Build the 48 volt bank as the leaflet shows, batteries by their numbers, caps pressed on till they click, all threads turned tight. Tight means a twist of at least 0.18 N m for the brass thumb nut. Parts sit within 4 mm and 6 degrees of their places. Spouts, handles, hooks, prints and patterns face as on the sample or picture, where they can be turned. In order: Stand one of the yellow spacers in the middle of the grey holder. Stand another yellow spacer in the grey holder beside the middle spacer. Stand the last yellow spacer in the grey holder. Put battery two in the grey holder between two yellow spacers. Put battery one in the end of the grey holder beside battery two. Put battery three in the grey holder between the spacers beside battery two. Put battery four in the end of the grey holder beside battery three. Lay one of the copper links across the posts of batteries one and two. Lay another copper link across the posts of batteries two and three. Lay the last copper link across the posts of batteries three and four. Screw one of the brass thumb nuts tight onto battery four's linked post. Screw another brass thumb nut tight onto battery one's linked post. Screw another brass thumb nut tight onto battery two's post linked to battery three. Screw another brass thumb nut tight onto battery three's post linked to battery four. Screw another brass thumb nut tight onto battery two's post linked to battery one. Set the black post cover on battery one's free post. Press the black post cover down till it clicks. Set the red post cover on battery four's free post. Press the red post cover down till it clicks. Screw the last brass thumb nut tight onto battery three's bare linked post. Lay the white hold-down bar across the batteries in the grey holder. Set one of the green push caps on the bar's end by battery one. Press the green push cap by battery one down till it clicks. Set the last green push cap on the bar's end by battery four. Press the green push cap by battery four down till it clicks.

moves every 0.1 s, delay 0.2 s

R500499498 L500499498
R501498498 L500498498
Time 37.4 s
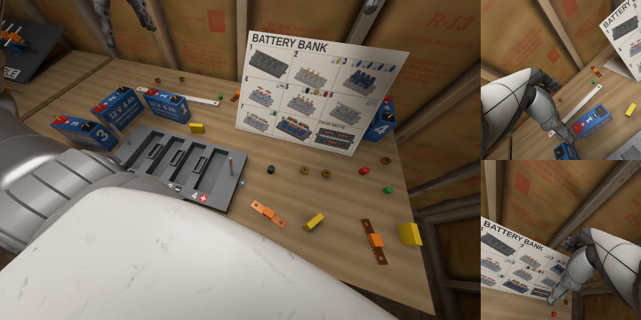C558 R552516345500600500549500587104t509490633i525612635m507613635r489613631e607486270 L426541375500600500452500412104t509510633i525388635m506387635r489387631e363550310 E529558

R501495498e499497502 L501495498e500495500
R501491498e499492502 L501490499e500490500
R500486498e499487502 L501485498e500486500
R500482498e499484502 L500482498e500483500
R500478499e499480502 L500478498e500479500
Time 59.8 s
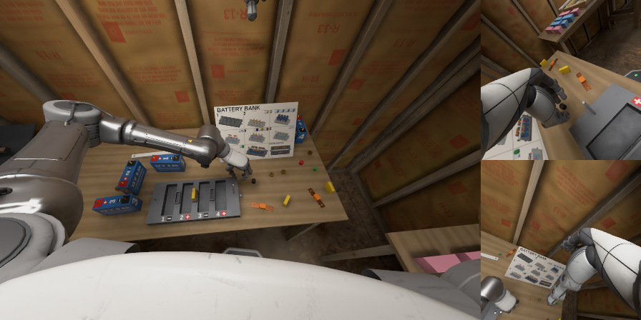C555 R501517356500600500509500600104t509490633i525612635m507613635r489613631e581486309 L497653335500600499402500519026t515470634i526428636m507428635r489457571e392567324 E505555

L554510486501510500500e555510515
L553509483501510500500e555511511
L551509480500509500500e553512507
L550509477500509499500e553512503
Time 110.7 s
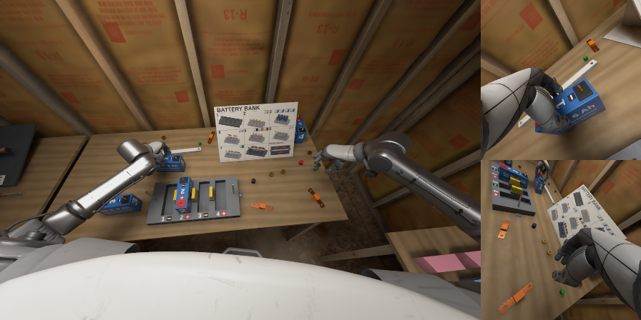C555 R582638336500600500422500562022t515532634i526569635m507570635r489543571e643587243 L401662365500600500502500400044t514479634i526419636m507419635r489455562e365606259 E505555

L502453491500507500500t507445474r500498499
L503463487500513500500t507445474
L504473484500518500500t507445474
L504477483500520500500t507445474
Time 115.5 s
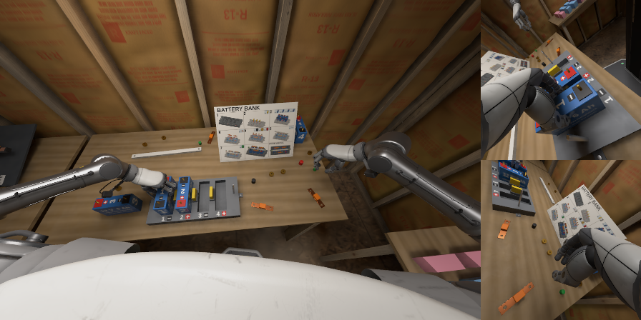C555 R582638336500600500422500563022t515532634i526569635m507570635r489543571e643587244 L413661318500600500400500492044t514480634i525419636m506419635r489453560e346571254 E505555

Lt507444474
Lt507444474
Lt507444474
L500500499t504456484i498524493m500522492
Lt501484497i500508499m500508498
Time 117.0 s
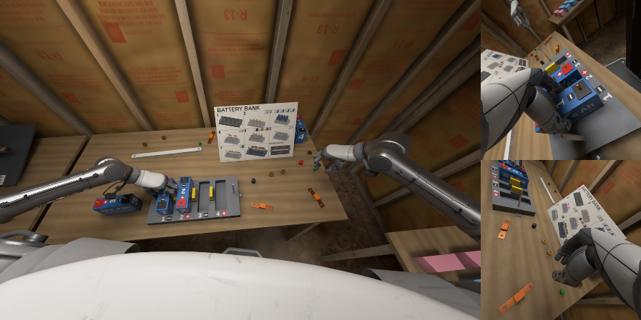C555 R582638336500600500422500562022t515532634i526569635m507570635r489543571e643587244 L413663319500600500400500492060t512487633i525410635m506413635r489456566e347573254 E505555

L501482498t500502500i500499500m501490499r500500503
L497470498500499500500m500490499
L492464497500496500500m500496500r500500501
L487470496500490500500m500504501
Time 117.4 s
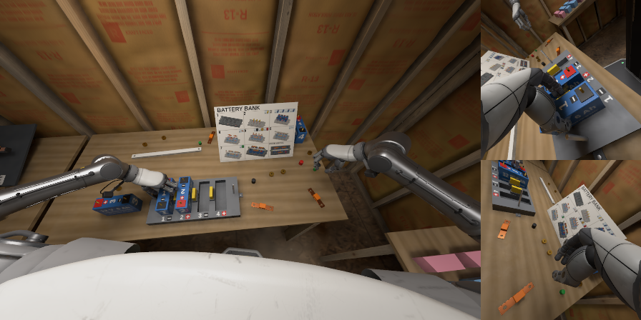C555 R582638336500600500422500562022t515532634i526569635m507570635r489543571e643587244 L412656318500600500400500491065t512487634i525410635m507402634r489456570e345567253 E505555

L484481496500484500500t500501500m500508501
L481489496500481500500
L480492496500481500500m500504500
L480494496500481500500
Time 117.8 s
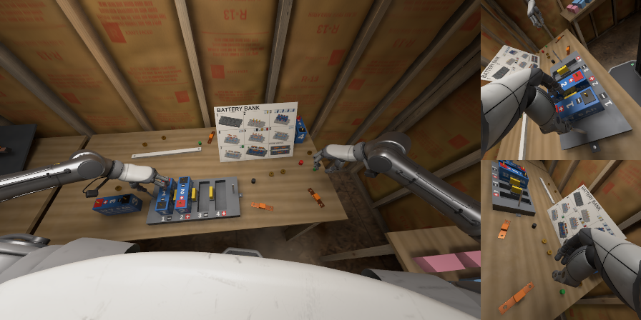C555 R582638336500600500422500563022t515532634i526569635m507570635r489543571e643587244 L406647317500600500404500471064t512489634i525410635m507407635r489456571e342552249 E505555

L479496495500480500500
L479497495500480500500
L479498495500481500500
L480499495500481500500
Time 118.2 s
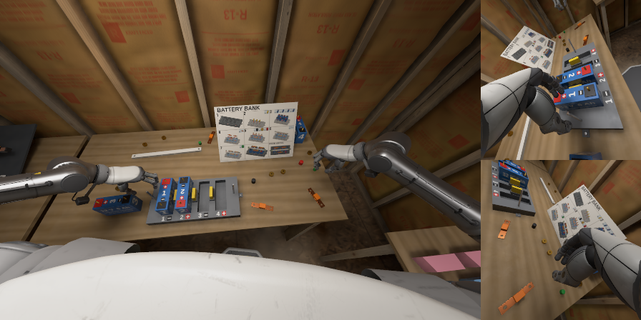C555 R582638336500600500422500563022t515532634i526569635m507570635r489543571e643587244 L398646316500600500414500448064t512489634i525410635m507409635r489456571e342542246 E505555

L480500495501481500500
L479500495501481501500
L478499495500480501500
L478499495500480500500
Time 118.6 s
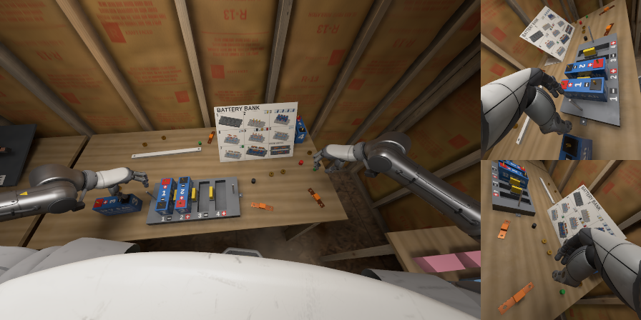C555 R582638336500600500422500562022t515532634i526569635m507570635r489543571e643587244 L389645314500600500434500425064t512489634i525410635m507409635r489456571e342542233 E505555

L478499495501480500500
L479500495500481501500
L479500495500481501500
L480500496500481501500
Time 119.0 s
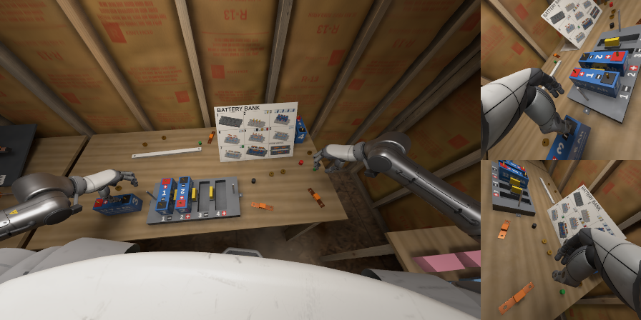C555 R582638336500600500422500563022t515532634i526569635m507570635r489543571e643587244 L380645313500600500458500409064t512489634i525410635m507409635r489456571e345555216 E505555

L480500496500480500500
L480500496500481500500
L480501496501481501500
L480502496501481501500
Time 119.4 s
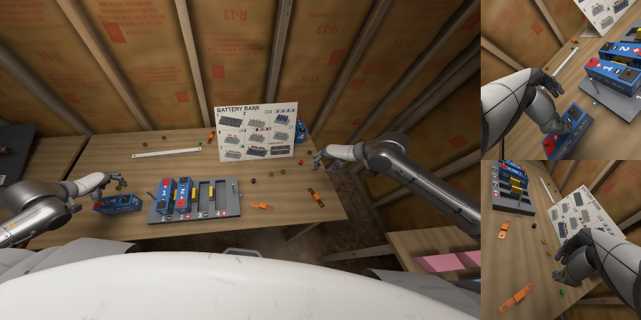C555 R582638336500600500422500563022t515532634i526569635m507570635r489543571e643587244 L371645311501600500485500401064t512489634i525410635m507409635r489456571e350567205 E505555

L480503496500481500500
L482505496500485500500
L485508497500490501500
L491510497500495501500
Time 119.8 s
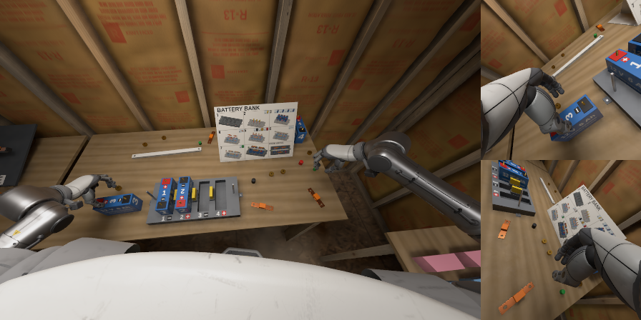C555 R582638336500600500422500563022t515532634i526569635m507570635r489543571e643587244 L362647310501600500511500401064t512489634i525410635m507409635r489456571e356578199 E505555

L497510498
L500506499
hold
hold
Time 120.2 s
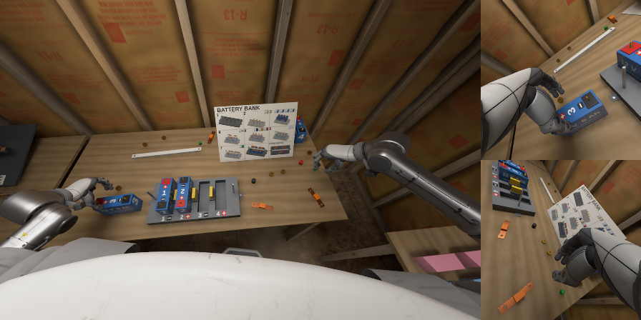C555 R582638336500600500422500563022t515532634i526569635m507570635r489543571e643587244 L360651310500600500515500401064t512489634i525410635m507409635r489456571e358582198 E505555

hold
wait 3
L500507499
L500515499
L500522498
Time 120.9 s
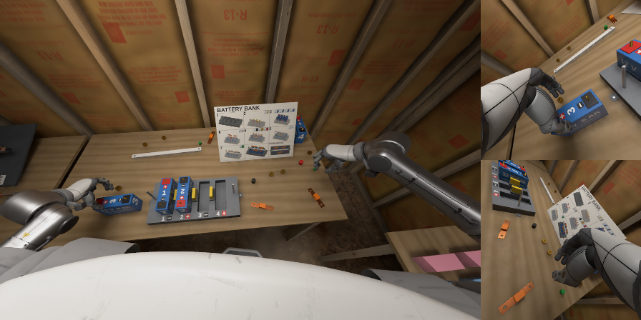C555 R582638336500600500422500563022t515532634i526569635m507570635r489543571e643587244 L360652310500600500515500401064t512489634i525410635m507409635r489456571e358583199 E505555

L500525498500499500500
L500523499
L500518499t500498500i500502500m500502500
L500509499t501495500i500505500m500505500
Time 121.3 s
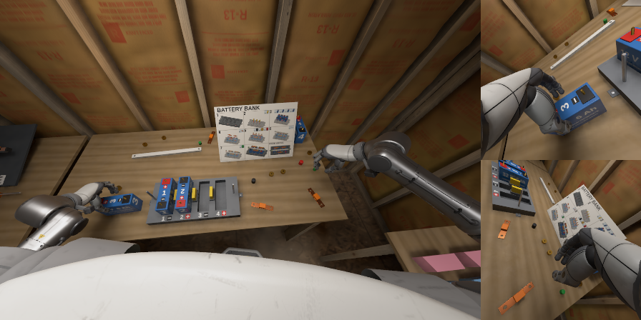C555 R582638336500600500422500563022t515532634i526569635m507570635r489543571e643587244 L360662310500600500516500401064t512489634i525410635m507409635r489456571e361590199 E505555

L501503499
Lt501495500i500505500m500505500
Lt501496500i500505500m500505500
Lt501496500i500505500m500505500
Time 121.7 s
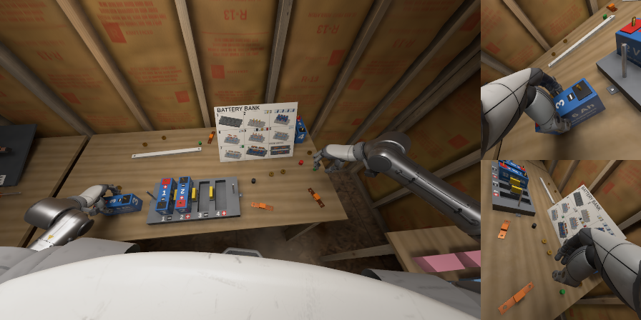C555 R582638336500600500422500563022t515532634i526569635m507570635r489543571e643587244 L360665310500600500516500401054t513484634i525415635m507414635r489456571e362592200 E505555

Lt501497500i501500500m500505500
Lt500501500i500501500m500501500
Lt501480496i499511498m499510497r500500499
Lt504459487i498522495m499520493r500500497
Lt507445476i497530491m499528489
Lt507447476m499528489r500500497
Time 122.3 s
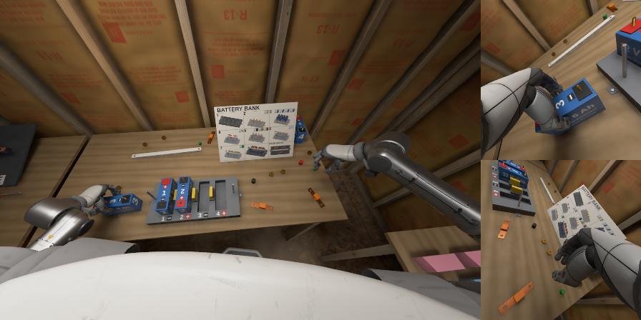C555 R582638336500600500422500563022t515532634i526569635m507570635r489543571e643587244 L360664310500600500516500401047t513481634i526417635m507417636r489456571e362592199 E505555

L500499499t507446475i497531490m499530488r500500497
Lt507447475r500500497
Lt507447475r500500497
Lt507447475i496531491r500499497
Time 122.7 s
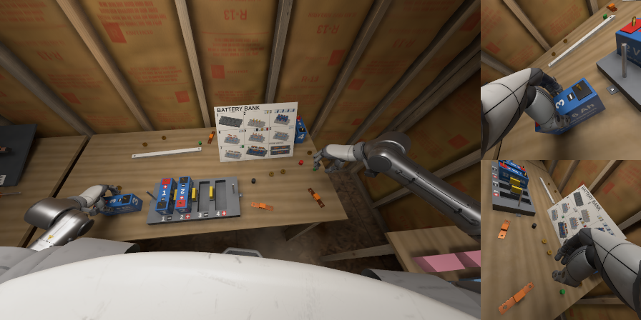C555 R582638336500600500422500563022t515532634i526569635m507570635r489543571e643587244 L360665310500600500516500401044t514478634i526418635m508418635r489456566e362592200 E505555

L500498499t507447475r500499497
L500492498t507447475r500499497
L500483498t507446475r500499498
L501467500t507446475
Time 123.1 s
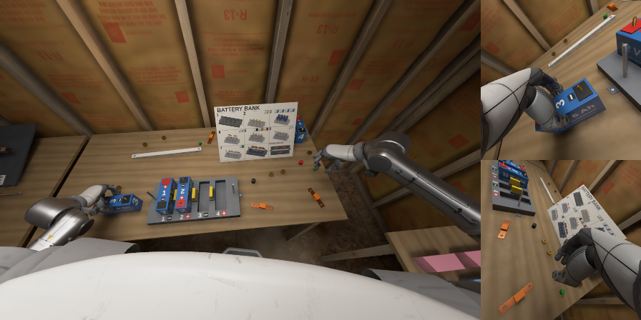C555 R582638336500600500422500563022t515532634i526569635m507570635r489543571e643587244 L360664309500600500516500401044t514478634i527419635m509418635r489455562e362591199 E505555

L501451500t507446474r500499499
L502443499t508446474
L503442500500501500500t508446474m497529489
L510449506500505500500t508446474
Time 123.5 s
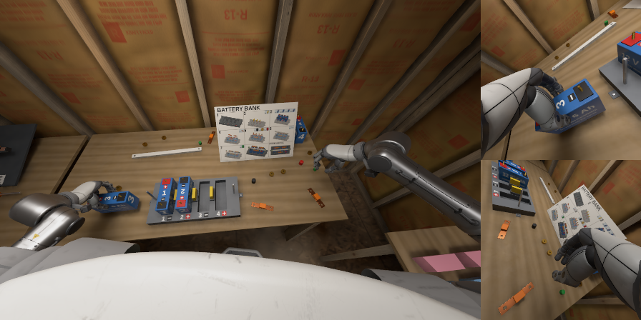C555 R582638336500600500422500562022t515532634i526569635m507570635r489543571e643587244 L360650309500600500516500401044t514479634i527419635m509418635r489454561e358580198 E505555

L519458513500510500500t508446474
L527472518500515500500t508446474
L531482521500518500500t508446474
L533490523500519500500t508446474
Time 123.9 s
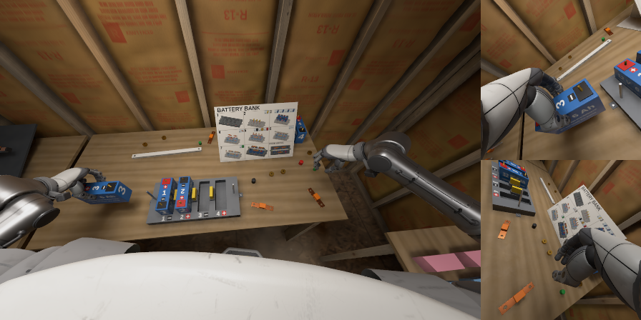C555 R582638336500600500422500563022t515532634i526569635m507570635r489543571e643587245 L365632313500600500506500400044t514479634i527419635m508418635r489454560e350567203 E505555

L534493523500519500500t508446474
L536495521500520499500t508446474
L537495519501520499500t508446474
L538495517501519500500t508446474
